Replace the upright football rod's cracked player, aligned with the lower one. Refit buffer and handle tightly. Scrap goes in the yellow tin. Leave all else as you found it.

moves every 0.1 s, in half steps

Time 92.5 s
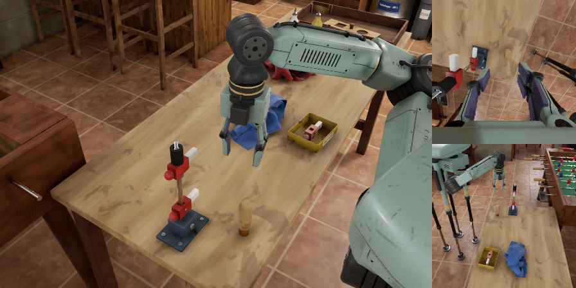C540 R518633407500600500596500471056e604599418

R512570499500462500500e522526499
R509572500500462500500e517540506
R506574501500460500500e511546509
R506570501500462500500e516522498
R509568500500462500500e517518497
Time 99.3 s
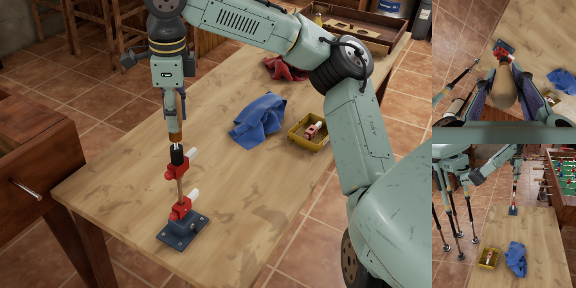C540 R483612409500600500501500600031e563590421

R500504500
R500508500
R500508500
R500508500
R500506500
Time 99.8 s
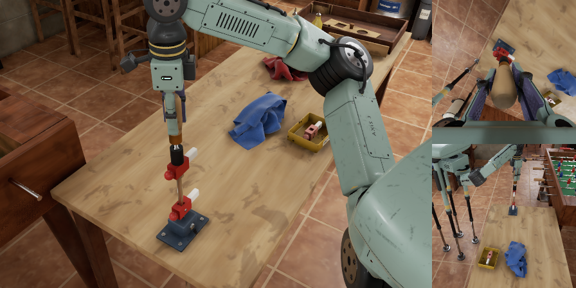C540 R483613409500600500501500600031e563591422

hold
hold
hold
R500504500
R500510500
R500514500
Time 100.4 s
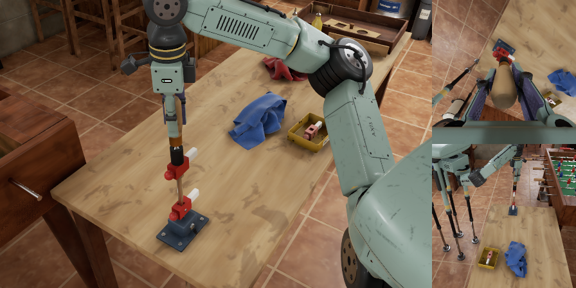C540 R483615409500600500501500600031e564592422

R502512501
R500508500
hold
hold
R500502500500544500500e511478490
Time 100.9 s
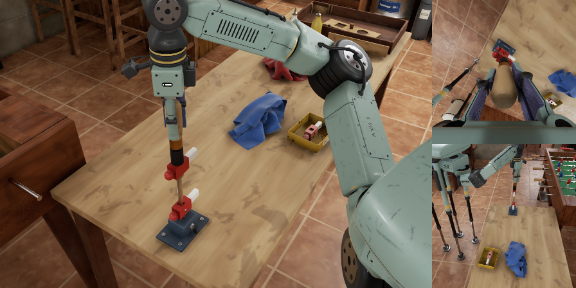C540 R483617409500600500501500600031e564593423

R500502500500588500500
R500502500500612500500e521454477
R500502500500614500500
R500500500500612500500e509480489
R500500500500612500500e500498500
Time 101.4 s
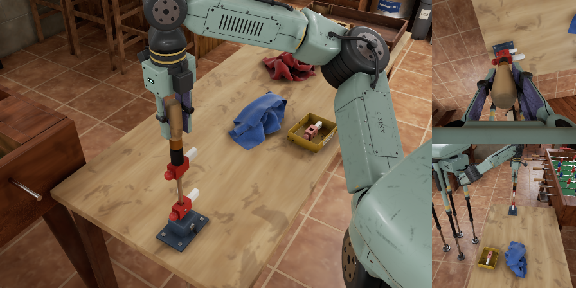C540 R483617409500600500578500562031e568585418

R501500498500612500500
R501500498500612500500e499502502
R501500498500612500500
R500500500500612500500e499504502
R499500497500614500500e499504502
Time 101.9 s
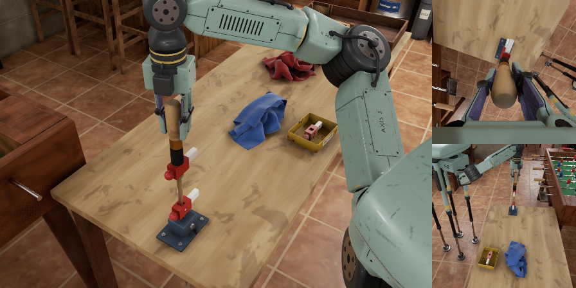C540 R483617409500600500595500468031e568584418

R498500499500612500500e500500500
R498500499499614502500e499502502
R498500499499612502500e502500501
R498500499500610500500e500500500
R498500499500612500500e500500500
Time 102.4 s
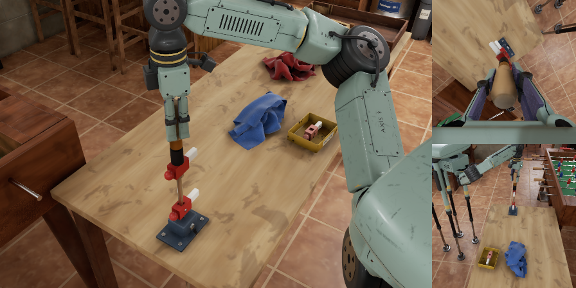C540 R483617409500600500524500403031e568584418

R498500499500612500500e501498498
R498500499500614500500e500502500
R498500499500612500500e501498498
R498500499500612500500e500500500
R498500499500610500500e499502502
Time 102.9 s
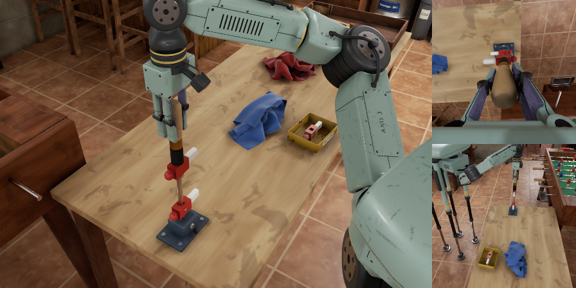C540 R483617409500600500432500426031e568584418

R497500501500612500500e499504502
R497500501500612500500e498506504
R497500501500612500500e497504503
R499500502500614500500e501498498
R499500502500614500500e500500500
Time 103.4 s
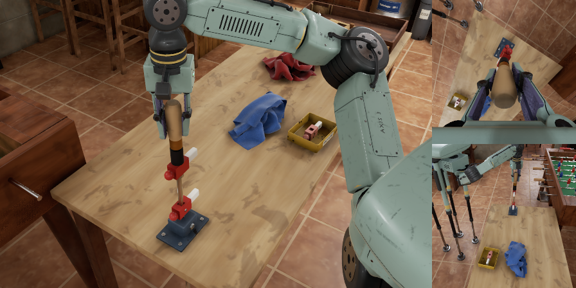C540 R483617409500600500400500506031e568585419

R499500502500614500500
R500500500500606500500
R500500500501568498500
hold
hold
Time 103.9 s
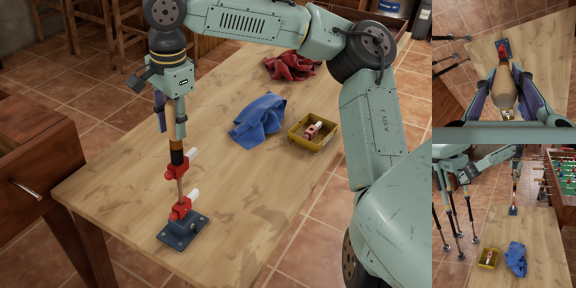C540 R483617409500600500436500577031e569581416

R500498500500500500500
R500500500500500500512
hold
hold
hold
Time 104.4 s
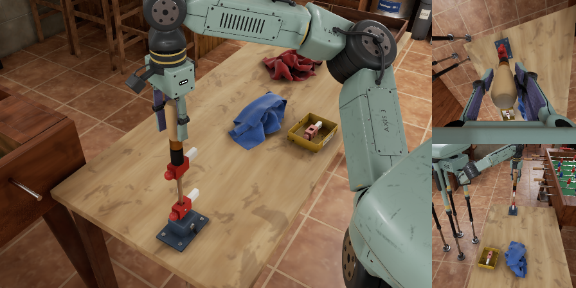C540 R483617409500600500436500577043e569581416

R500500500500492500500
R500500500500458500500
R500500500500418500500
R499500502500394500500
R500500500500392500500e481542522
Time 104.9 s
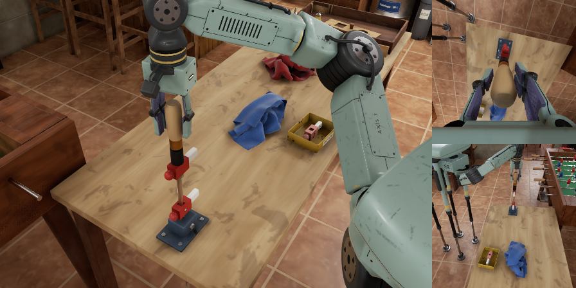C540 R483617409500600500407500538043e567588420

R500500500500394500500
R500500500500390500500e483532514
R499502502501390498500e491512505
R500502500501390498500e502494496
R501500498500392500500e501498498
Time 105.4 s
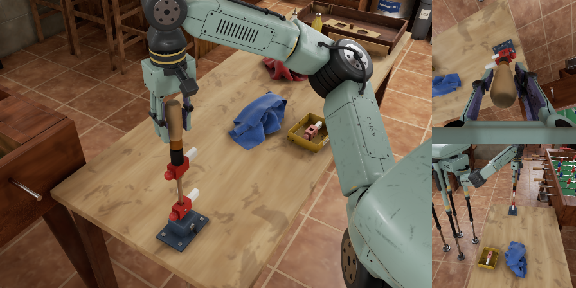C540 R483617409500600500422500438043e564593422

R500500500500394500500e502502501
R500500500500392500500e499502502
R500500500500390500500e503492497
R500500500500390500500e500502500
R500500500500392500500e501498498
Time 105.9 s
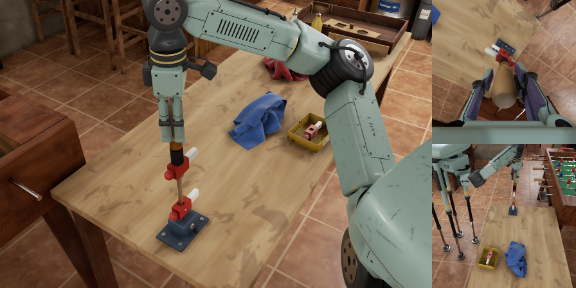C540 R483617409500600500497500400043e564593422

R498500499500392500500e497506503
R500500500500392500500e502500501
R500500500500392500500e500500500
R502500501500390500500e503494497
R500500500500390500500e500502500
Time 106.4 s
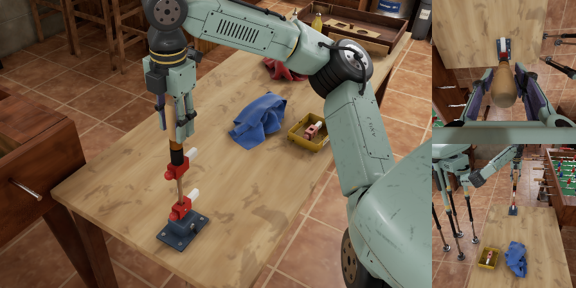C540 R483617409500600500586500449043e564593422

R500500500500392500500e500500500
R498500499500392500500e499504502
R500500500500392500500e500500500
R500500500500388500500e503496499
R500500500500390500500e503498499
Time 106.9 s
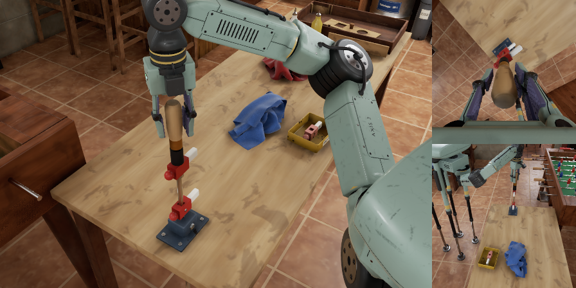C540 R483617409500600500591500542043e564593422

R500500500500392500500e503498499
R500500500500400500500e500502500
R500500500500434500500
R500500500500472500500
R500500500
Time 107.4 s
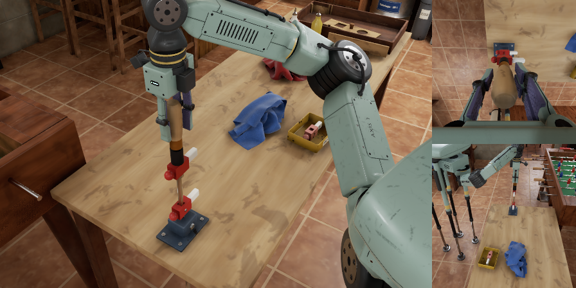C540 R483617409500600500553500585043e564594423

R500500500500500500460
R500500500500500500460
R500500500500500500460
R500500500500500500461
hold
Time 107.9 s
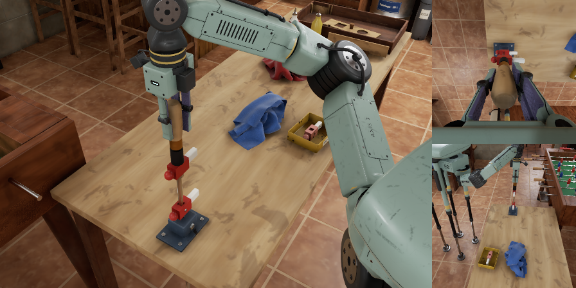C540 R483617409500600500553500585031e564594423

hold
hold
hold
R500500500500508500500
R500500500500544500500e512480492
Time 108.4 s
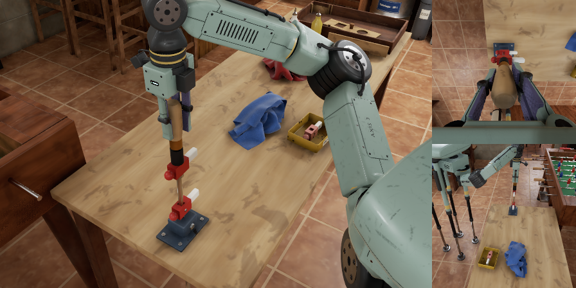C540 R483617409500600500557500582031e564594423

R500500500500582500500
R500500500500602500500e520458480
R500500500500610500500
R500500500500608500500e512478488
R500500500500610500500e505490494
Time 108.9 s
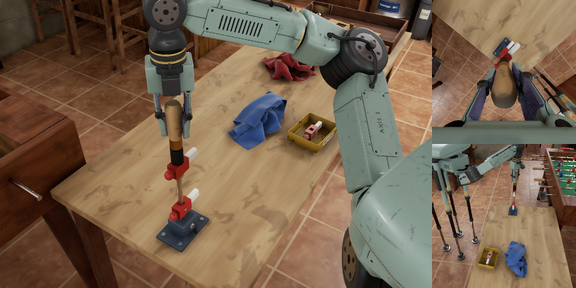C540 R483617409500600500600500506031e568585419

R500500500500610500500e501498498
R500500500500610500500e503494497
R500500500500610500500e501496498
R498500499500610500500e500500500
R498498499500608500500e501498498
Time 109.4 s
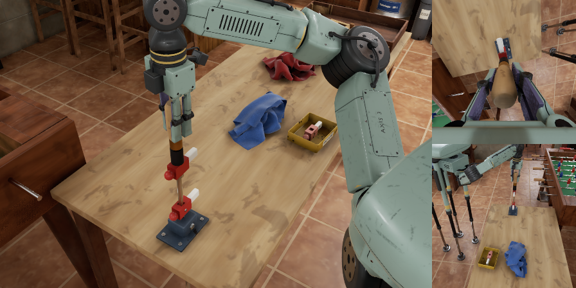C540 R483617409500600500560500420031e568584418

R498498499500610500500e499502502
R498498499500608500500e500500500
R498498499500610500500e497502501
R498498499500610500500e497502501
R498498499500610500500e498498499
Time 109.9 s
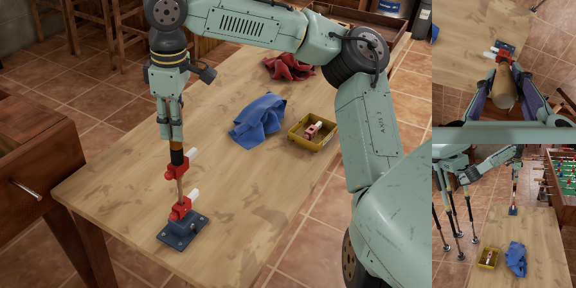C540 R483617409500600500469500405031e568585418

R498498499500608500500e497502501
R498498499500610500500e498500499
R498498499500608500500e497500501
R498498499500608500500e497502501
R498498499500608500500e498498499
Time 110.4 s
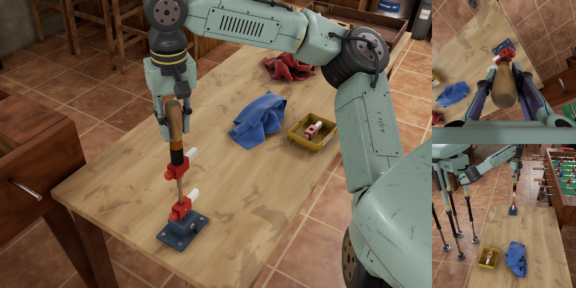C540 R483617409500600500404500472031e568585419

R499498502500608500500e497502501
R500498500500608500500e498498499
R500498500500610500500e498500499
R500498500500610500500
R500498500500602500500e505482489
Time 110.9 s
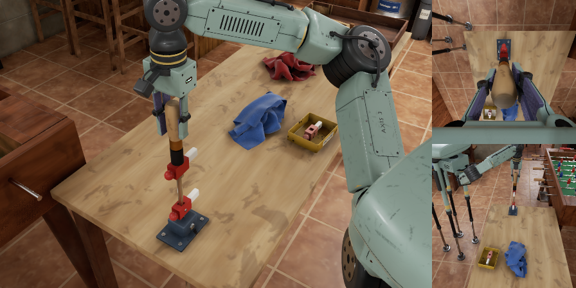C540 R483617409500600500417500555031e569584418

R500498500500566500500
hold
hold
hold
R500498500500500500512
hold
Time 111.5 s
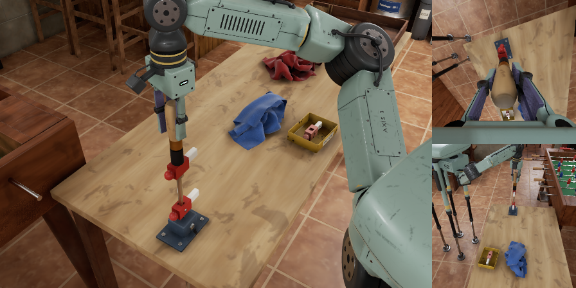C540 R483617409500600500436500577031e569582417

hold
hold
hold
hold
R500500500500476500500
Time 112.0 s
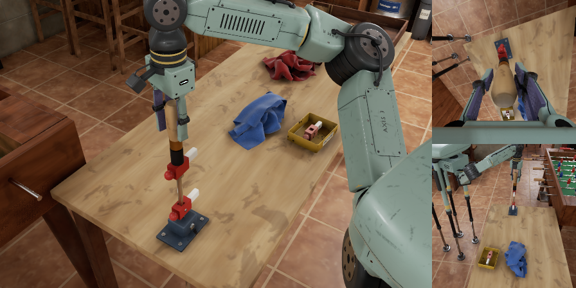C540 R483617409500600500435500576043e569582417

R500500500500436500500
R500500500500406500500
R500500500501392498500
R500500500501392498500e478538519
R500502500500390500500e486524511
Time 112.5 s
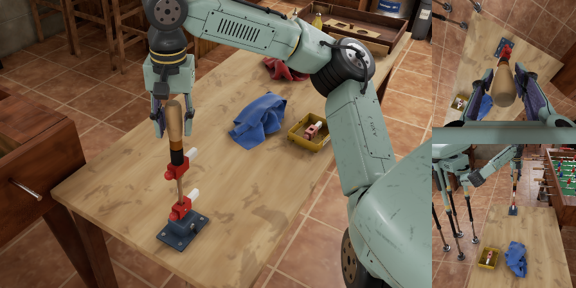C540 R483617409500600500400500501043e565592422

R500502500500390500500e496510505
R500500500500392500500e501496498
R500500500501390498500e498498499
R500500500500390500500e501496498
R498500499500392500500e497504501
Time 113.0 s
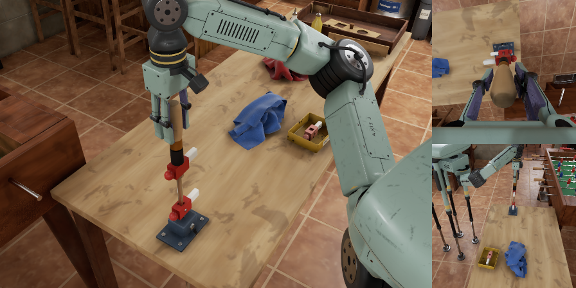C540 R483617409500600500443500418043e564593423

R500500500500392500500e500500500
R500500500500392500500e497502501
R500500500500394500500e503494497
R500500500500390500500e497502501
R500500500500390500500e501496498
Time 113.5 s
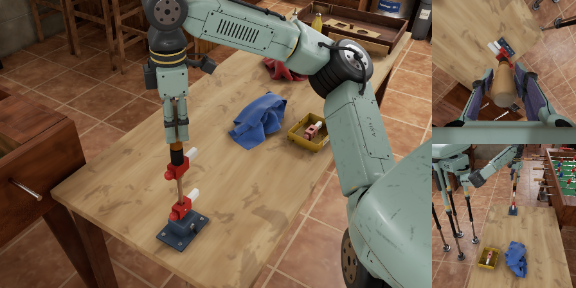C540 R483617409500600500535500406043e564593423

R500500500500392500500e497506503
R500500500500394500500e500500500
R500500500500392500500e503498499
R502500501500390500500e503496497
R500500500500392500500e500502500
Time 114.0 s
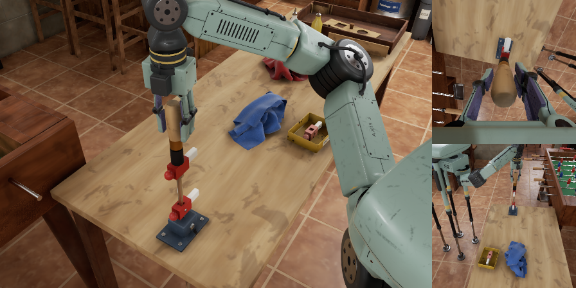C540 R483617409500600500597500475043e564593422

R500500500500390500500e499502502
R500500500500390500500e503494499
R500500500500390500500e502500501
R500500500500392500500e503498499
R498500499500392500500e497506501
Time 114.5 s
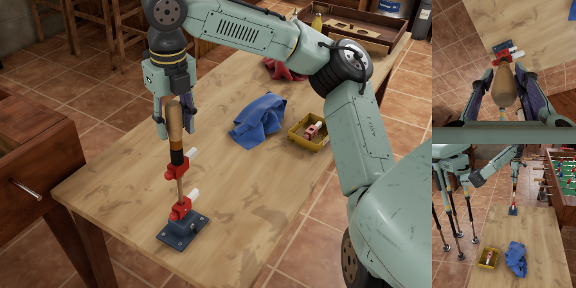C540 R483617409500600500576500565043e564593423

R500500500500414500500
R500500500500454500500
hold
hold
R500500500500502500460
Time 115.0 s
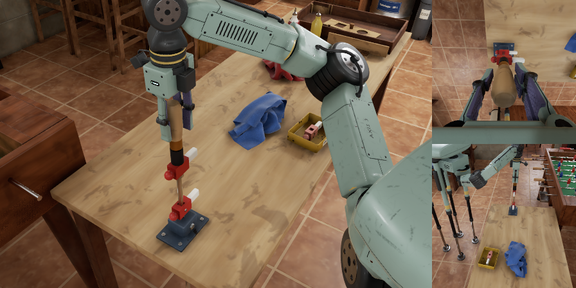C540 R483617409500600500553500585043e563595423

R500500500500500500460
R500500500500500500460
R500500500500500500461
hold
R500500500
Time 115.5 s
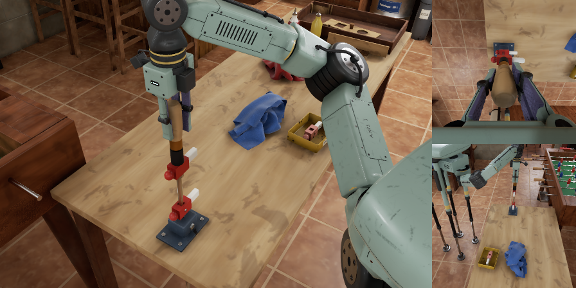C540 R483617409500600500553500585031e563595423

hold
hold
R500500500500524500500e509486495
R500500500500564500500
R500500500500596500500e520464485
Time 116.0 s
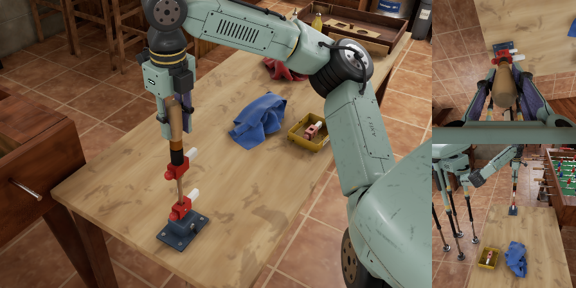C540 R483617409500600500575500566031e564593422

R500500500500608500500e522458479
R500500500500608500500
R500500500500610500500e512476488
R500500500500608500500e508486493
R500500500500608500500e503498499
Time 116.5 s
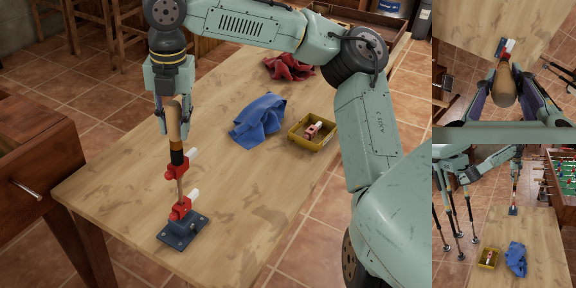C540 R483617409500600500597500476031e568585419

R500500500502608501500e500502500
R500498500500610500500e500500500
R500498500500610500500e502494496
R500498500500608500500e503494497
R500498500500610500500e499502502
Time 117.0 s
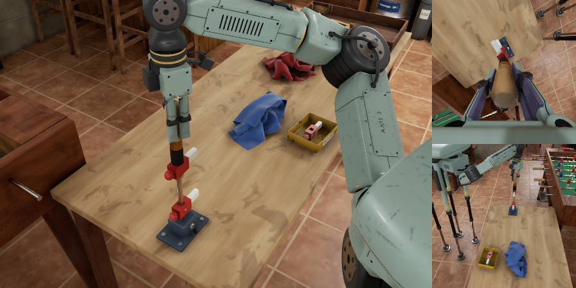C540 R483617409500600500535500406031e568584418

R500498500500610500500e500498500
R498498499500608500500e498500499
R498498499500608500500e498500499
R498498499500608500500e498500499
R500498500500610500500e497502501
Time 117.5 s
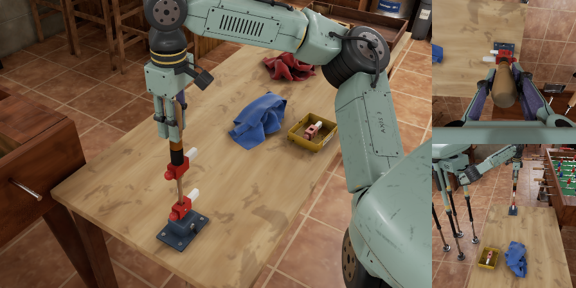C540 R483617409500600500443500418031e568585418

R500498500500610500500e498498499
R500498500500608500500e497500501
R498498499500608500500e497500501
R498498499500610500500e498498499
R498498499500610500500e496500500
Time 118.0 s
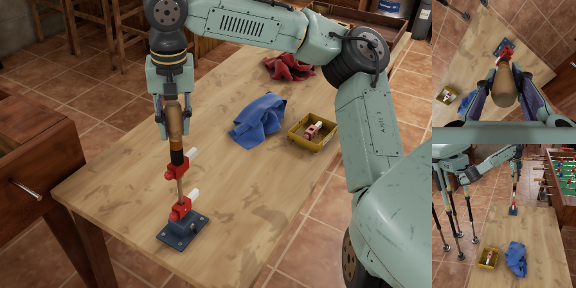C540 R483617409500600500400500500031e568585419

R500498500500608500500e499496497
R500498500500608500500e497500501
R500498500500610500500
R500498500500584500500
R500498500500546500500
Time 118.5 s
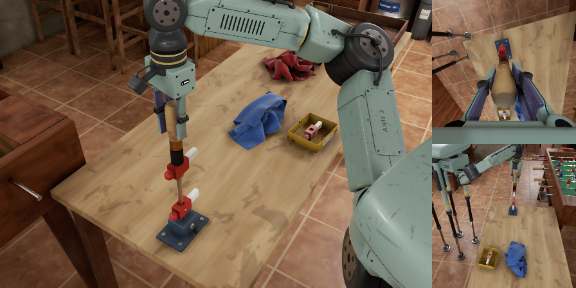C540 R483617409500600500434500575031e569583417

hold
hold
R500498500500500500512
hold
hold
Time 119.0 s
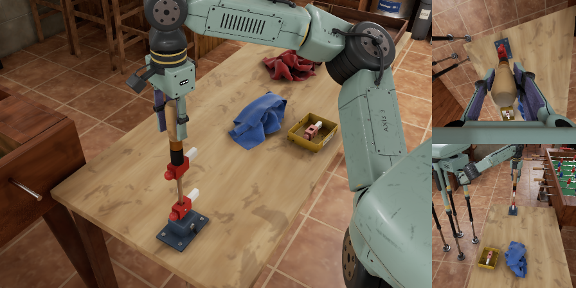C540 R483617409500600500436500577040e569582417

hold
R500500500500494500500
R500500500500458500500
R500500500500418500500
R498500499501396498500
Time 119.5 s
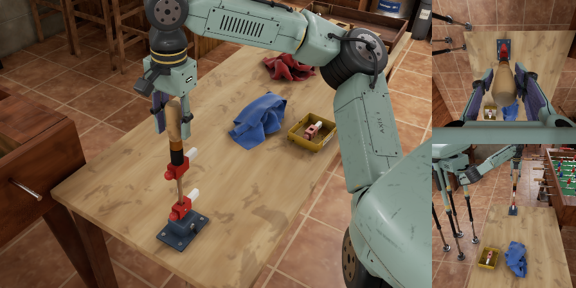C540 R483617409499600500412499547043e568586419

R500500500501392498500e478540519
R500500500500392500500
R500502500500392500500e493514506
R500502500500392500500e495506502
R500500500501390498500e501494498
